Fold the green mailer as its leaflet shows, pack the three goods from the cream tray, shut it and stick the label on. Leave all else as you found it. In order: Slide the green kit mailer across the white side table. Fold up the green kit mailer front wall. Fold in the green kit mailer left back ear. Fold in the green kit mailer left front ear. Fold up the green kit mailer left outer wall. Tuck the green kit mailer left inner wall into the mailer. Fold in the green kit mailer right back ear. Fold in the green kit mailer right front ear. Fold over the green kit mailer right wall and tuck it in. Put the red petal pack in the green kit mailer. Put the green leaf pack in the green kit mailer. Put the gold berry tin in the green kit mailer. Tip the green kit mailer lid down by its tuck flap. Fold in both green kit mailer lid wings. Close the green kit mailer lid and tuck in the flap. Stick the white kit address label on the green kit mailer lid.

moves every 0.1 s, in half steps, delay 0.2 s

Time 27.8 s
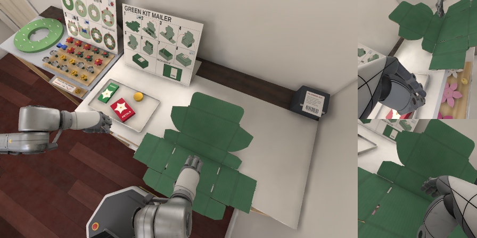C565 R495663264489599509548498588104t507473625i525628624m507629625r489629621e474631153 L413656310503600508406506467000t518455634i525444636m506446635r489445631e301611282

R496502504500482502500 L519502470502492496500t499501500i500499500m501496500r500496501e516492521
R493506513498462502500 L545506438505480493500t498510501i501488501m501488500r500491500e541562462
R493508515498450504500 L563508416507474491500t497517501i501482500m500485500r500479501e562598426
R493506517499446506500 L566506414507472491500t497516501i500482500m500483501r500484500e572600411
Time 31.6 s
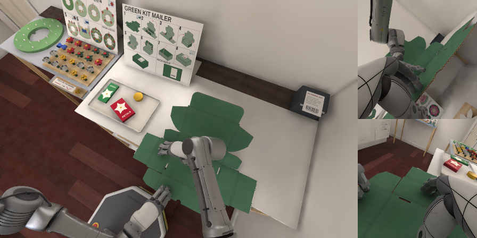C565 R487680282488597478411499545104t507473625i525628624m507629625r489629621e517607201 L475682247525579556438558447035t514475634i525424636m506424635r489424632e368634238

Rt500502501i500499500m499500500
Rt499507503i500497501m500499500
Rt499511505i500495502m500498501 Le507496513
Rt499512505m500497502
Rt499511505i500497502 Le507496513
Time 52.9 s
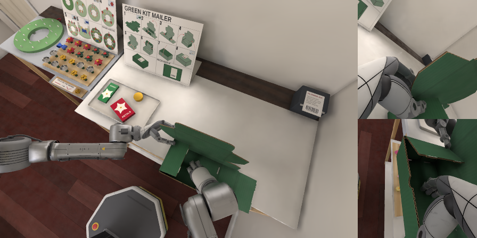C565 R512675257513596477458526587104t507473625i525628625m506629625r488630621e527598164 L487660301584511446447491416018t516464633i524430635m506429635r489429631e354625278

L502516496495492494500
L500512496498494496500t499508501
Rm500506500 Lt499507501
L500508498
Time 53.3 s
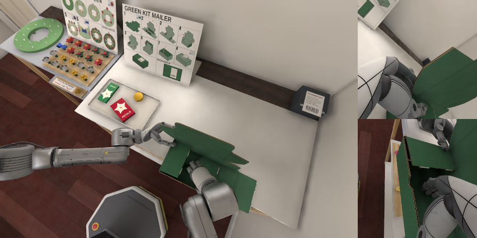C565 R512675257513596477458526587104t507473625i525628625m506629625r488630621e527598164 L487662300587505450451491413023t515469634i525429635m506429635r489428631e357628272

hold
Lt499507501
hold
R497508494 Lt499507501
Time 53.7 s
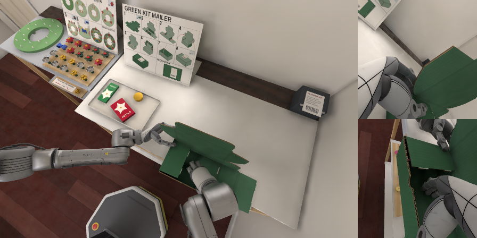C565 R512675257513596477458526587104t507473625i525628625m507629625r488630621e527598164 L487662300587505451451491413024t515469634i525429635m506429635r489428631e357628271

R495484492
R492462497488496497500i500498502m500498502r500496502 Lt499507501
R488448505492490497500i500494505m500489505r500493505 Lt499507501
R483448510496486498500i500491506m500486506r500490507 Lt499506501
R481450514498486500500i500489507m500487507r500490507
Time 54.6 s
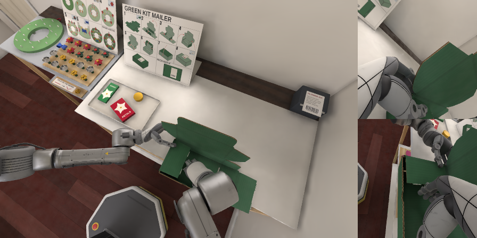C565 R508661259518595474449532580104t507473625i525616633m506615634r489616630e532592169 L488662301587505451451491413026t515471634i525429635m506429635r489428631e357628271

R454482528498476500500i500490500m500489500r500490500
R451490533500474500500i500490500m500489500r500490500 Lt499504501
R447496535500474500500i500490500m500489500r500489500
R447496535498472500500i500495500m500495500r500495500
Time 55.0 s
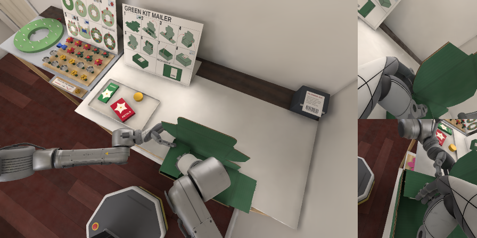C565 R500655265523595476435533569104t507473625i524599635m506599635r489600631e532591180 L488662301587505451451491413026t515471634i525429635m506429635r489428631e357628271

R447496535498472500500i500495500m500495500r500495500
R447496535500472500500t500505502i500498500m500499500 Lt499504500
R449498533500474500500t499518507i500490500m500495500r500497500
R453500530500476500500t500502500i500498500m500498500 Lt499503500
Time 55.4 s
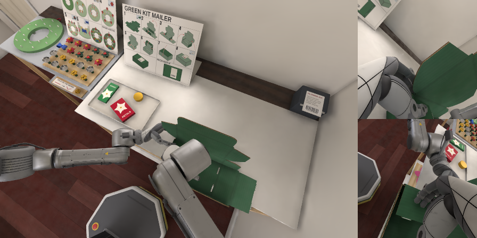C565 R491654272527594480424533555102t507473625i524592635m506591635r489592631e530593190 L488662301587505451451491413026t515471635i525429635m506429635r489428631e357628271

R460508524498480498500t500500499i500501500m501500500r500500501
R473518514497488494500t500500499r500501500
R485528507497494490500t501507504m500501500
R492536501497498490500t501510505
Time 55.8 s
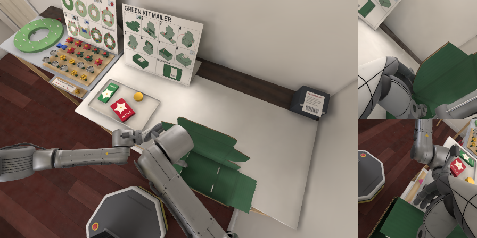C565 R481655279531594484415534540092t508480628i524587635m506588635r489589631e527595202 L488662300587505451451491413026t515471634i525429635m506429635r489428631e357628271

R496532498497500492500t501510504
R498518498497500494500t502511502 Lt499503501
Rt501509501
Rt501506500
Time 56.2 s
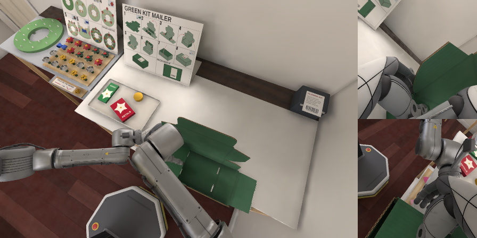C565 R479662280537591483417541537083t509490633i524589635m506589635r489590631e523598206 L488662300587505451451491413026t515471634i525429635m506429635r489428631e357628271

R500498498t501507500 Lt500502500
Rt501508500
Rt502510500
R500500502
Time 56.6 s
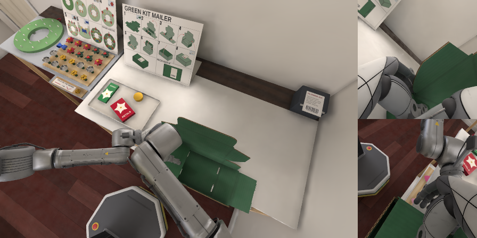C565 R480662280538591482417542537071t511502634i524589635m506589635r489590631e523598206 L488662300587505451451491413025t515470634i525429635m506429635r489428631e357628271

Rt501506500
Rt500508500i500496500m500498500
Rt500502500i500501500m500500501
Ri500501500m500501500
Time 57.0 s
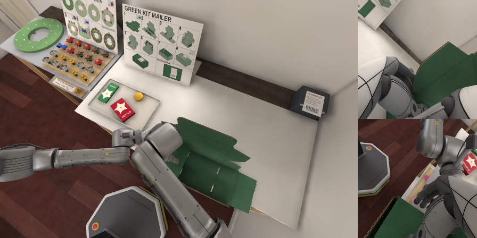C565 R480663281538591482417542537063t512510633i524589635m506589635r489590631e523598207 L488662300587505451451491413025t515470634i525429635m506429635r489428631e357628271

R498500498500500502500t500501500i500499500m500499500r500499500
R500508496505500510500t501505501i500495500m500495500r500495500
R503516492510498521500m500495500
R505518491512498525500t501504500i500495500m500495500r500495500
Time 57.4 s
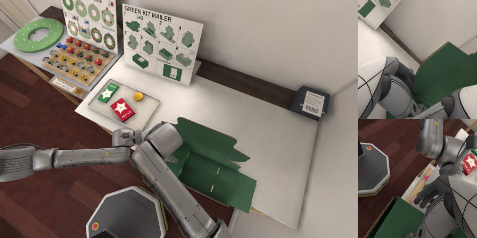C565 R480663281538591482417542537059t512513634i524588636m506589635r489590631e523598206 L488662300587505451451491413025t515470634i525429635m506429635r489428631e357628271

R508516495510500525500t500500499i500499500m500499500r500495500
R506514497510500523500t500506499i500497499m500498499r500494500
R504514498510500521500t500505500
R504516498510500521500t500506500i500497500m500498500r500496500
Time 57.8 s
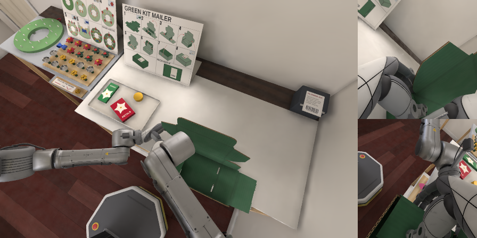C565 R480666280522597490411525539048t513518634i524582636m506583635r489584631e524599199 L488662300587505451451491413025t515470634i525429635m506429635r489428631e357628271

R502516498508500523500t500505500i500497500m500498500r500497500
R500516498508500523500t500504500i500497500m500498500r500497500
R500516498510502521500t500504500i500497500m500497500r500497500 L496504498t499504501i500498500m500498500r500498500
R498518498508502517500t500498501i500502501m500499501r500503500 L494496505505500508500t499508501i500495501m500495500r500495500
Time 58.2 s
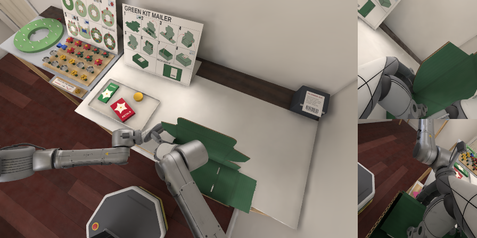C565 R480669280507600496408508540041t514523634i524579635m506581635r489578631e525600193 L488662300587505451451491413025t515470634i525429635m506429635r489428631e357628271

R498518498505500512500t499496501 L491484511510498517500t498512500i500492500m500492500r500492500
R498516498503500508500m500501500 L487474513512498521500t498513500i500492500m500492500r500492500
R498514498503500506500t500500499i500498500m500498500r500499500 L485468515514500521500t499506499
R496510500t500502500i500494500m500495500r500499500 L481476516509500513500t500499500
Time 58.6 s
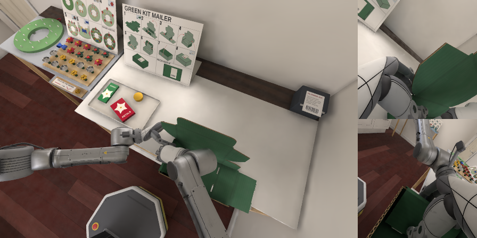C565 R480673280494600502409494540041t514522634i524579636m506579636r489579631e524602189 L487661301587512452452491413037t514477635i525424636m506424635r489423631e355629271

R496506502i500494500m500495500r500501500 L476488518
R494502503t500504499i500497499m500499499r500499500 L473496516
R496502502t501518496i499492497m500497498r500498500 L475496516
R496502504t503530491i499485495m500493497r500496499 L483496510
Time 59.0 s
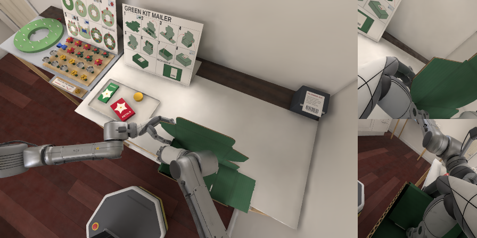C565 R480675280491600503409491540039t514521634i525576636m506577636r489579631e523603189 L484657305585524453454491412046t513481634i525419635m506419635r489418631e349628273

R496500504t503532489i499482495m500491497r500495499
R494498503497500492500t500521492i499483495 L496498500
R490496501492500483500t500522492i498480494m500491498r500497500
R488494503490500477500t500521492m500491498r500497500
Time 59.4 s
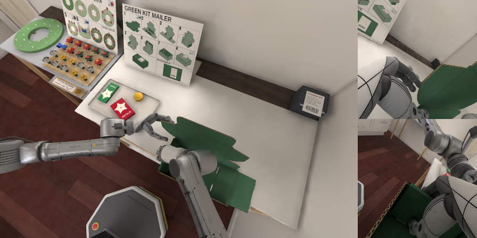C565 R479676281491600503409491540021t516535631i525572634m506573634r489575630e523604190 L480657308585524453454491412045t513480635i525419635m507419635r489418631e346627275

R488494503490500475500t500522492i498483495m500493499r500497500
R488494503492500475500t500523491m500494499r500497500
R490494503492500477500t499519493i498487496m500495500r500497500
R490496501490498477500t499521491i498486495m499493498
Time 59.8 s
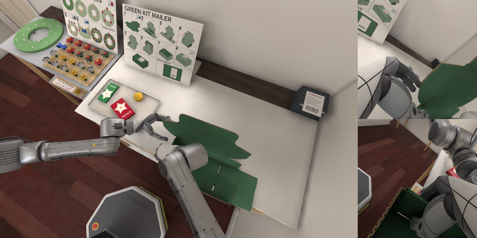C565 R478675282506600496409507540005t518542630i524562632m506564632r489571630e522603195 L480657308585524453454492412045t513480635i525419635m507419635r489418631e346627276

R490496503490498477500t499522491i498485495m499492498r500497500
R492496501492500483500t499524490
R496496500t499525489m500493497r500497500
R498500496505500508500t499526489i498485495m500492497
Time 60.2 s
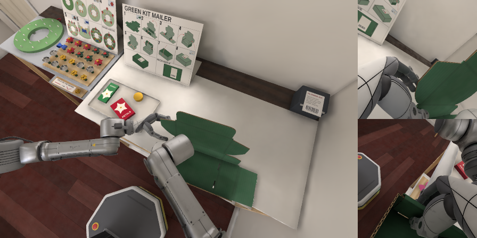C565 R477675282523597489411525538005t517541632i524561633m506563633r489568630e521603201 L480657308585523453454492412045t513480635i525419635m507419635r489418631e346627276

R502502496510500521500t498526488i498485494m500491496r500497499
R505504493511500527500t498527488i498484494
R506504495513500529500t498527488m500490496r500498500
R504504498513500529500t498527488
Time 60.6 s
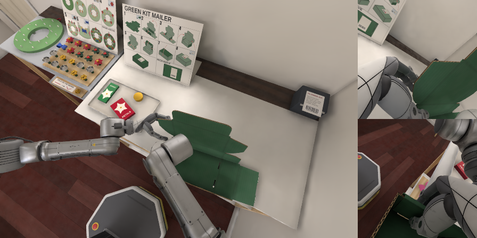C565 R477675282519598491410521539005t517541632i524560634m506562634r489565630e521603199 L480657308585523453454491412045t513480635i525419635m507419635r489418631e346627276

R504504498513500529500t497527488
R504508496513500529500t497527488r500497499
R504510498513502529500t497527488m499490495
R502508498508502519500t496526489
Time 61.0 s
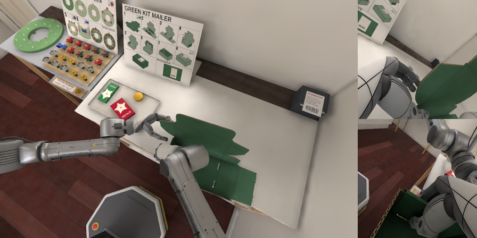C565 R478675282495600502408495540004t517541632i525560635m507562634r489564630e523603191 L480657308585523453454492412045t513480635i525419635m507419635r489418631e346627276

R500508498t496525488
Rt495525489m499489494
Rt495524489m499488494
Rt495524489
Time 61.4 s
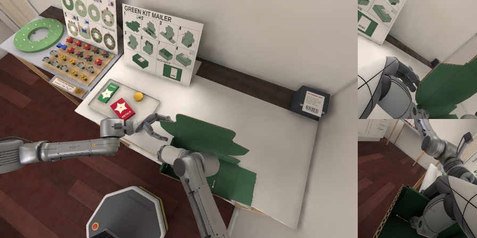C565 R478676282484598507410482540003t517542632i525561635m507562634r489565631e522604190 L480657308585524453454492412045t513480635i525419635m507419635r489418631e346627276

Rt494524489
Rt494524489m498488493r500496498
Rt494524490i497485493
Rt493523490 L498498498
Rt493523490m500487493
Rt492523490i498484493r500497499 L498498498
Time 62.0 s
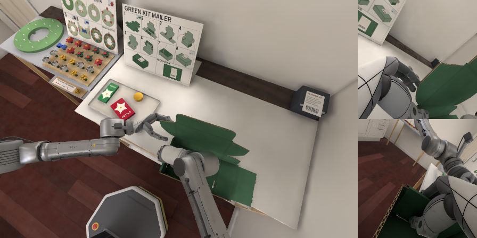C565 R478676282484598507410482540003t517542632i525561635m506562634r489564630e522604190 L480657308585523453454492412045t513480635i525419635m507419635r489418631e346627276

Rt492523490
Rt492523490
Rt492523490
R498508500500502500500t492523490i498484494 L502498502500502500500
R501508506500506500500t492523491m498487493 L509498507500506500500
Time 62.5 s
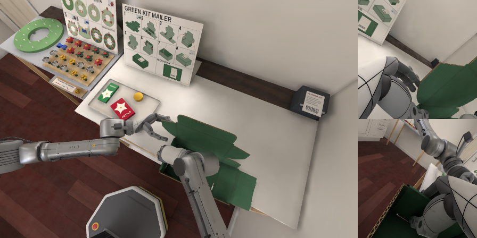C565 R478676282484598507410482540003t517542632i524561635m508562634r489564630e522604190 L480657307585523453454492412045t513480635i525419635m507419635r489418631e346627276

R505508512500510500500t492523491 L515500511500510500500
R507508515500512500500t492523490i498485493m498487492 L517498514500512500500
R505508514500510500500t492523490 L513498515500510502500
Rt492523490i498485494m498486492 L505498510
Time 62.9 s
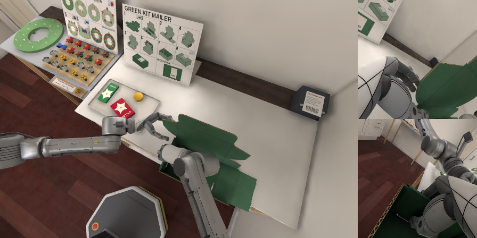C565 R478676283484598507412482543003t517542632i525561635m508562634r489564630e522604190 L482657308583523450450492414045t513480635i525419635m507419635r489418631e348624281

Rt492523490 L500498502
Rt492523490i497486494r500496499
R500508498500502500500t492523490
Rt492523490m500485491
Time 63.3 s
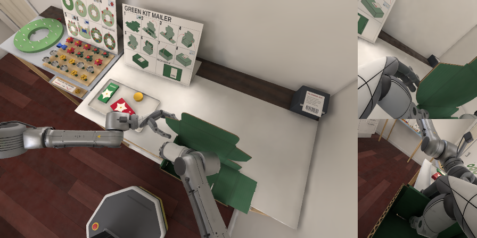C565 R479676285484598508414482547003t517542632i526561635m506562634r489564630e522605190 L484657310581524446446491416045t513480635i525419635m507419635r489418631e351620288

Rt492523490 L502500496
Rt492523490r500495498 L511500489
Rt492523490m497486492 L520502482500498500500
Rt492523490 L524502480500496500500
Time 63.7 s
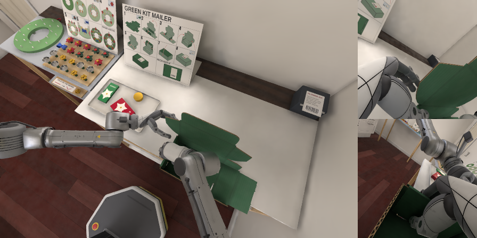C565 R479676285484598508414482547003t517542632i525561635m509562633r489564630e521605190 L484657310581524446447491416045t513480635i525419635m507419635r489418631e351620287

Rt492523490 L518506482502496500500
Rt492522490m498485491 L509514491
Rt492522490m499485491 L502518496
Rt492522491 L498516500
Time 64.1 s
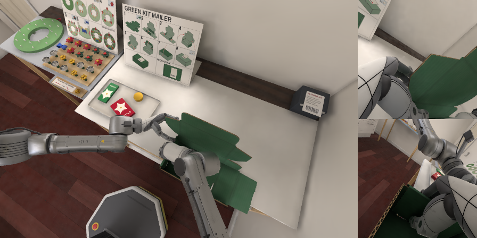C565 R479676285484598508414482547003t517542632i525561635m507562634r489564630e521605190 L489658306582524448448492415045t513480635i525419635m507419635r489418631e356623281

R500510498t492523491 L498510500
Rt492523491 L498508498t500499499
R500510498t495514495i499492497m498491495r500497499 L498510498
Rt499502499i500499499m499498499r500499500
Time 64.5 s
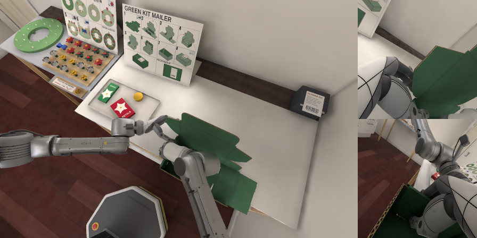C565 R479676285484598508414482547003t517542632i525561635m508562633r489563630e521605190 L489661306582524448448492415046t513480635i525419635m507419635r489418631e356623281

R500508498t500499500i500501500m500501500r500501500
hold
Ri500501500m501500500r500501500
R498500498t500499500m500501500r500501500
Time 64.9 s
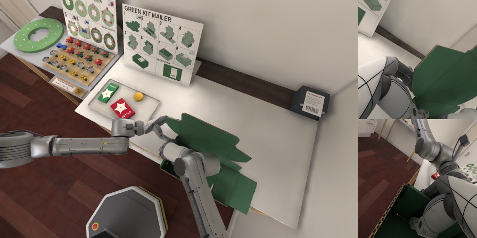C565 R479676285484598508414482547006t517540632i526562635m507563634r489564630e521605190 L489661306582524448448491415045t514480634i525419635m507419635r489418631e357623281

Rt499496500i500504500m500504500r500504500 Lt500499501
Rt498491501i500508500m500507500r500506500
Rt498491501i499507500m499506501r500505501
Rt499495501r500503501 Lt500499500
